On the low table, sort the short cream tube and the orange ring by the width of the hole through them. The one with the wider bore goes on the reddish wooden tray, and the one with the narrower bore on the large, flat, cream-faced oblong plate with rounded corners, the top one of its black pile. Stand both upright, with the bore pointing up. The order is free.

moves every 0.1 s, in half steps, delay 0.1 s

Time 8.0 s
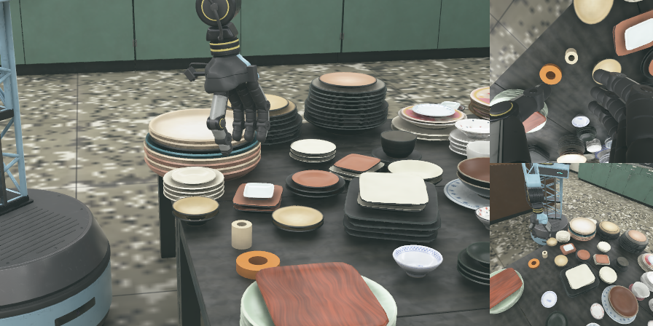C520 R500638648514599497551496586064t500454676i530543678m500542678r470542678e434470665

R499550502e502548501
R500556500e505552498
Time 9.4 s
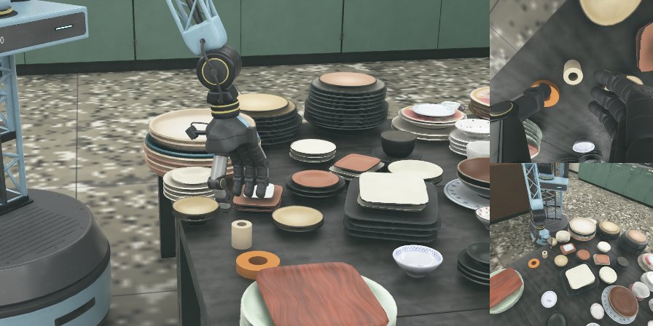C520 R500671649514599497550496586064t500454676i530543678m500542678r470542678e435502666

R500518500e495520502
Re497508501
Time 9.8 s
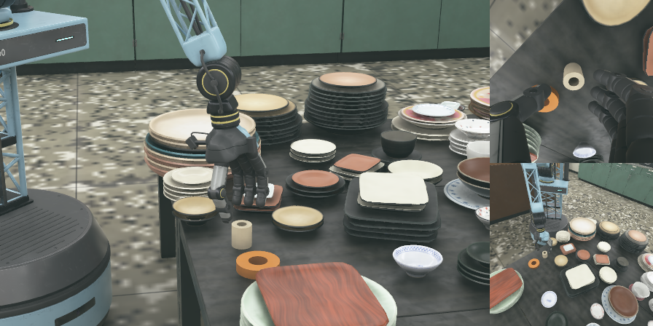C520 R500675649514599496550496586064t500454676i530543678m500542678r470542678e434507666

R499510502
R501522503
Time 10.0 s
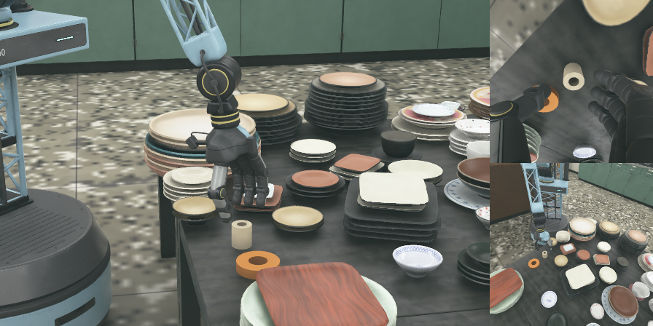C520 R500675649514599497550496586064t500454676i530543678m500542678r470542678e434507666

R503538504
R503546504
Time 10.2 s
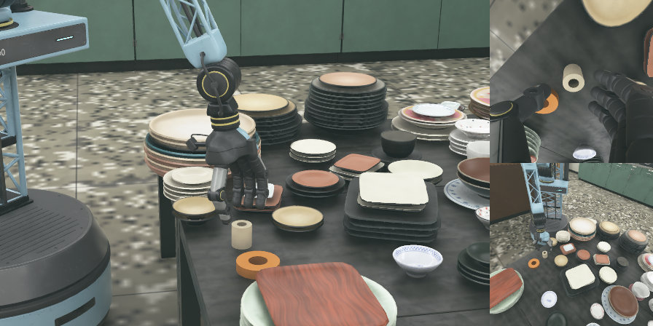C520 R500677649514599497550496586064t500454676i530543678m500542678r470542678e435508666

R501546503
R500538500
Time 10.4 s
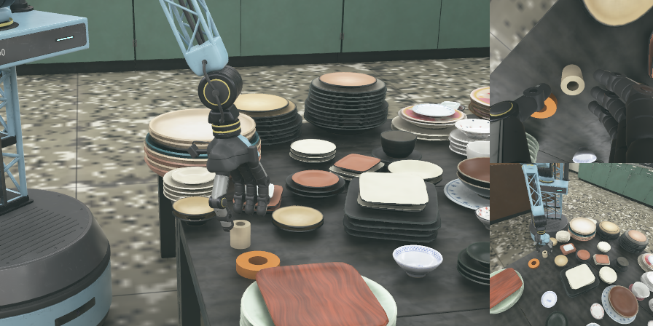C520 R501682649514599497551496586064t500454676i530543678m500542678r470542678e437512665

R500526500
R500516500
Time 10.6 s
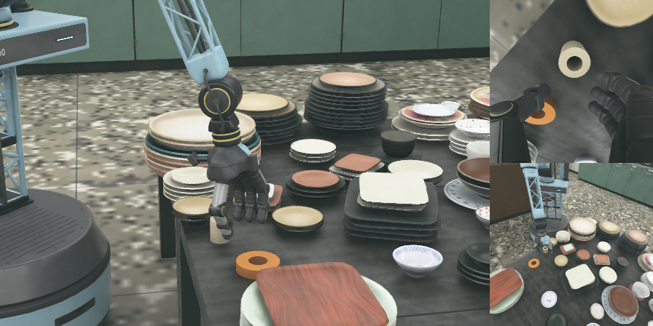C520 R501686649514599497551496586064t500454676i530543678m500542678r470542678e439515665

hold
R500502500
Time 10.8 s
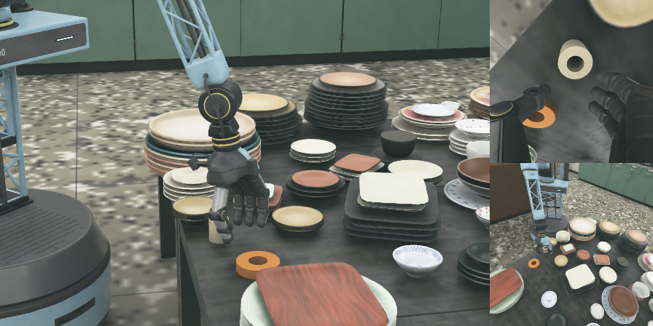C520 R501688649514599497551496586064t500454676i530543678m500542678r470542678e440516665

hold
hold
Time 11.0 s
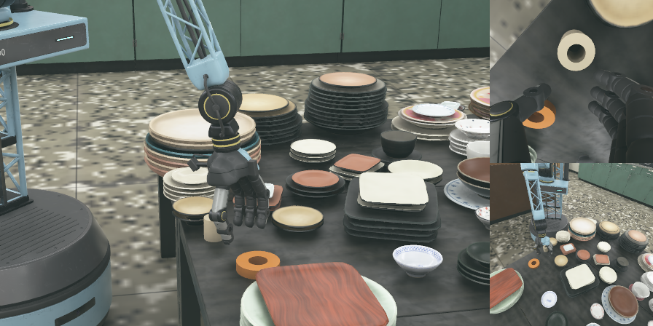C520 R501688649514599497550496586064t500454676i530543678m500542678r470542678e440516665

R494500499500508500500
R488500497500516500500
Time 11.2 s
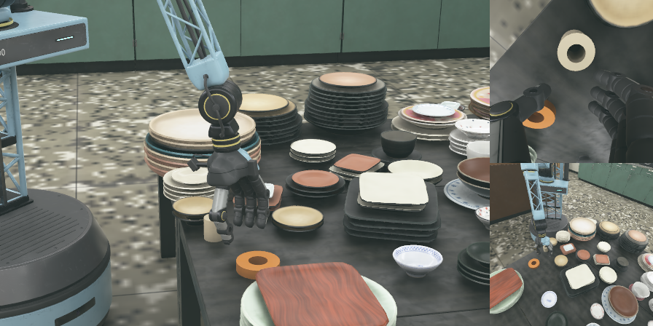C520 R501688649514599496551496586064t500454676i530543678m500542678r470542678e440517665

R479500497498522499500
R473500500498526499500
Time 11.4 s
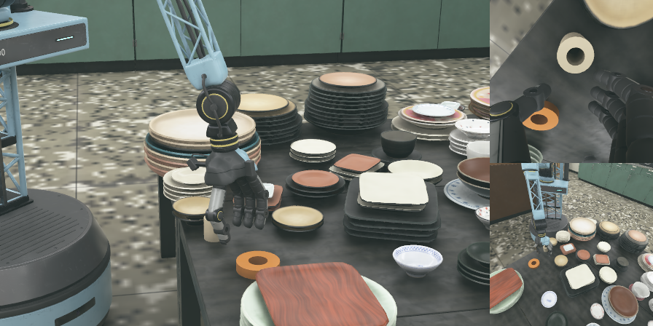C520 R499688649514599496556496582064t500454676i530543678m500542678r470542678e441516666

R470500507500530500500
R468500511500532500500
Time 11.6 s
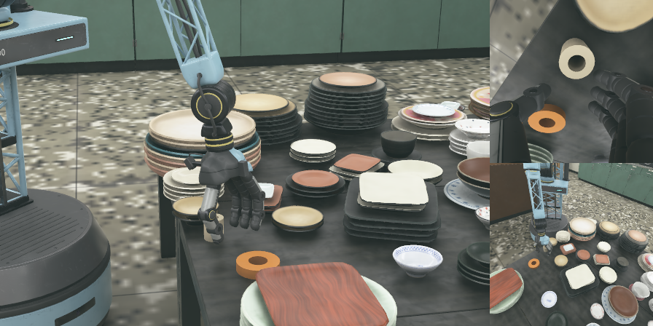C520 R496688649514599494564496577064t500454676i530543678m500542678r470542678e442515669

R465500516500534500500
R469500523500534500500
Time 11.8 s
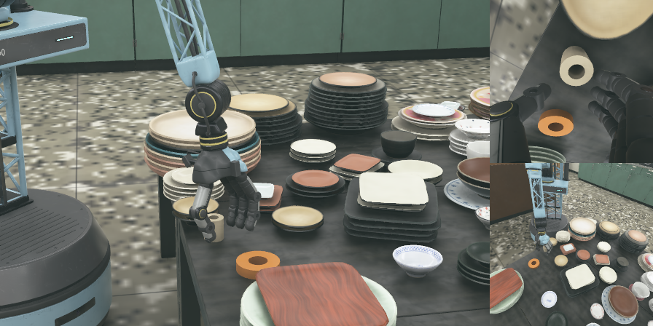C520 R493688650513599492573496569065t500454676i530543678m500542678r470542678e443513672

R472500524499534502500
R477500524499532502500
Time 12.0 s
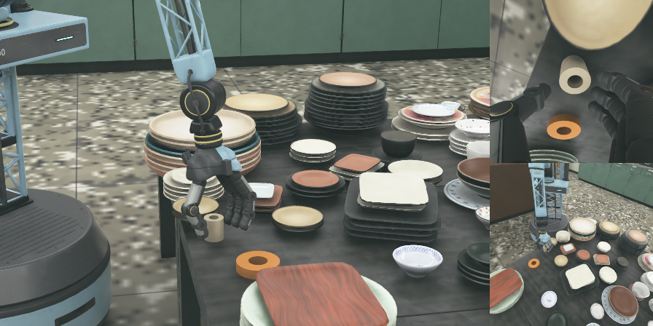C520 R490688652512599491581496559065t500454676i530543678m500542678r470542678e444512676

R483500525500530500500
R485500522500528500500
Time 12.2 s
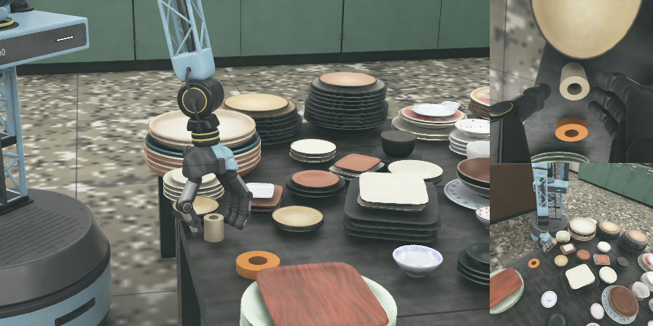C520 R488688655511599490587496549065t500454676i530543678m500542678r470542678e446511681

R489500517500524500500
R496500513500520500500
